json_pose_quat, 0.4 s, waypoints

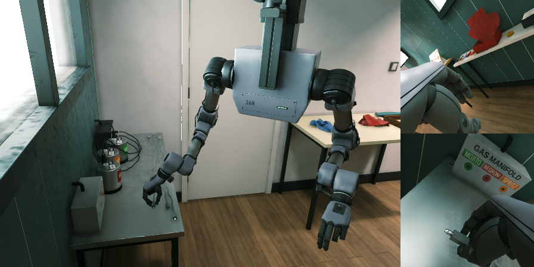R 214 -439 58, 1 9 -100, 51 -86 -8, 10, tips 14 34 124, 22 62 125, 5 58 125, -12 43 56, -28 40 51. L 290 284 201, 32 -1 -95, -94 14 -32, 34, tips 15 -23 124, 23 -72 125, 5 -72 125, -11 -40 66, -27 -38 60. Base. Camera 1137 242 878, -83 -41 -38, -45 89 3
{"right": {"position": [0.214, -0.439, 0.058], "rotation": [0.044, -0.964, -0.263, -0.016], "gripper": 0.010, "thumb": [0.014, 0.034, 0.124], "index": [0.022, 0.062, 0.125], "middle": [0.005, 0.058, 0.125], "ring": [-0.012, 0.043, 0.056], "little": [-0.028, 0.040, 0.051]}, "left": {"position": [0.290, 0.284, 0.201], "rotation": [0.120, -0.647, 0.745, -0.109], "gripper": 0.034, "thumb": [0.015, -0.023, 0.124], "index": [0.023, -0.072, 0.125], "middle": [0.005, -0.072, 0.125], "ring": [-0.011, -0.040, 0.066], "little": [-0.027, -0.038, 0.060]}, "base": [0.000, 0.000, 0.000]}

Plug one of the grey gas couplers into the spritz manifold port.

{"right": {"position": [0.211, -0.485, 0.071], "rotation": [0.108, -0.991, -0.054, -0.048], "gripper": 0.000, "thumb": [0.018, 0.063, 0.112], "index": [0.021, 0.046, 0.120], "middle": [0.005, 0.047, 0.118], "ring": [-0.012, 0.042, 0.056], "little": [-0.027, 0.039, 0.051]}, "left": {"position": [0.290, 0.283, 0.201], "index": [0.022, -0.072, 0.125]}}
